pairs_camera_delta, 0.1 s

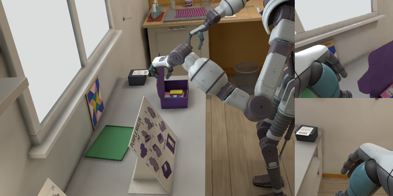R 352 -378 2602, -4 98 18, -89 -12 44, 45, tips 21 26 153, 30 90 155, 6 92 154. L 82 -126 1926, 7 60 79, 92 27 -29, 35, tips 21 -30 153, 30 -86 154, 6 -86 154. Base. Camera 1941, -11 -87 -48

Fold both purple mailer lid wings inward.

R: position x=-50 y=+15 z=-31 rotation rx=-2.9 ry=-1.9 rz=+0.2 grip=+1 thumb thumb_x=+0 thumb_y=+0 thumb_z=+0 index index_x=+0 index_y=+1 index_z=+0 middle middle_x=+0 middle_y=+0 middle_z=+0 | L: position x=-11 y=+10 z=+11 rotation rx=+2.4 ry=-1.3 rz=-4.0 grip=+1 thumb thumb_x=+0 thumb_y=+0 thumb_z=+0 index index_x=+0 index_y=+0 index_z=+0 middle middle_x=+0 middle_y=+0 middle_z=+0 | base forward=+0 left=+0 turn_left=+0.0
